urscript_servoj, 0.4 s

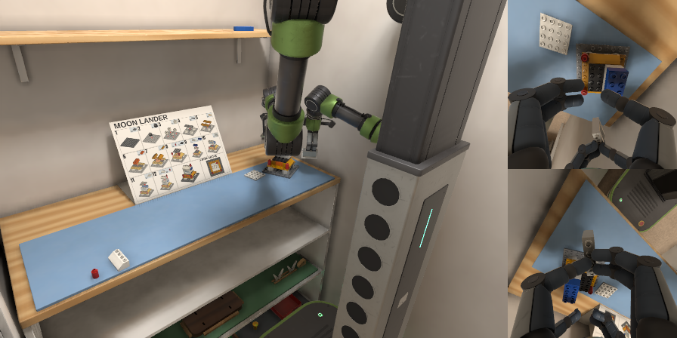R joints -11 -19 124 -32 -81 -127, 383 -225 131, 0 0 -100, -71 70 0, 0, tips 0 -10 129, 12 7 130, -12 7 131. L joints -39 16 86 19 -65 150, 491 -151 129, 2 -1 -100, 40 -92 2, 21, tips 0 20 129, 12 -19 130, -12 -18 130. Torso joints 725. Base. Camera -396 727 626, 69 -58 -44, -63 -77 3
servoj([-0.1862, -0.3259, 2.1673, -0.5663, -1.4183, -2.2144]) # right
rq_move(255) # right
set_thumb([0.000, -0.010, 0.129]) # right
set_index([0.012, 0.007, 0.130]) # right
set_middle([-0.012, 0.007, 0.131]) # right
servoj([-0.6744, 0.2826, 1.4980, 0.3362, -1.1379, 2.6130]) # left
rq_move(213) # left
set_thumb([0.000, 0.020, 0.129]) # left
set_index([0.012, -0.019, 0.130]) # left
set_middle([-0.012, -0.018, 0.130]) # left
set_torso([0.725])
set_base([0.000, 0.000, 0.0000])

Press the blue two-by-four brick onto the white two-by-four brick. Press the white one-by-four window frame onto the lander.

servoj([-0.3363, 0.0004, 1.9430, -0.7137, -1.7400, -1.9482]) # right
set_thumb([0.000, -0.005, 0.126]) # right
set_index([0.012, 0.005, 0.129]) # right
set_middle([-0.012, 0.004, 0.129]) # right
servoj([-0.4373, 0.0404, 1.8178, 0.4722, -1.3555, 2.3632]) # left
rq_move(208) # left
set_middle([-0.012, -0.019, 0.131]) # left
set_base([0.000, 0.000, -0.0003])
